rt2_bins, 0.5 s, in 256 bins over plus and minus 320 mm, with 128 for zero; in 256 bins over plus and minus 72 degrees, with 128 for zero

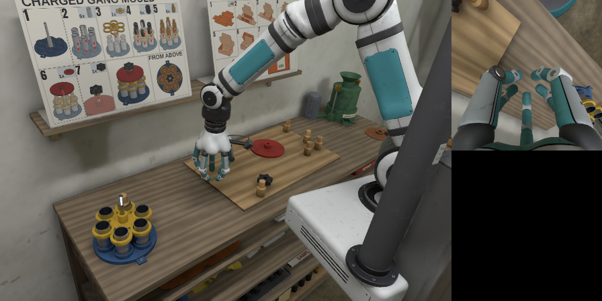R 447 275 141, 1 0 -100, 4 100 0, 35, tips 0 -25 147, 24 -8 146, 15 20 147, -15 20 146, -24 -8 147. Base. Camera -305 629 723, 76 -40 -52, -42 -90 7

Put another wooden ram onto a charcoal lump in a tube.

0 126 78 121 129 129 134 199 128 128 128 128 128 128 128 128 128 128 128 128 128 128 128 128 128 128
